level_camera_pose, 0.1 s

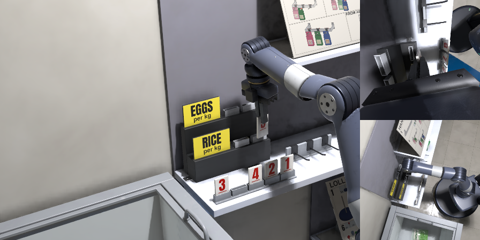R 200 749 1559, 9 99 7, 61 0 -79, 5. Base. Camera 914, -3 43 90, 100 7 0
R550687640509599507561500421005 B500500500

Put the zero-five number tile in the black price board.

R548688646510599505545500411000
